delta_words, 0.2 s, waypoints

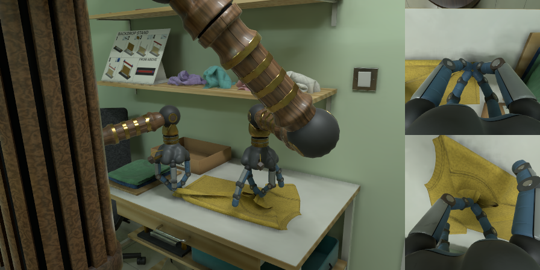R 183 549 1129, 0 100 0, -60 0 80, 0, tips 0 -10 174, 116 0 177, 0 7 173, -116 0 177. L -133 566 1251, 0 100 0, -99 0 -12, 5, tips 0 12 175, 13 0 174, 1 -12 174, -13 0 174. Base. Camera 617, -1 28 96, 100 4 0

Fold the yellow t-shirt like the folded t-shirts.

R left 2 up 7 near 5t500513491i500500500m500479485r500500500 L left 1 near 1 close 5t500486490i476500483m499522485r522500485 B500500500
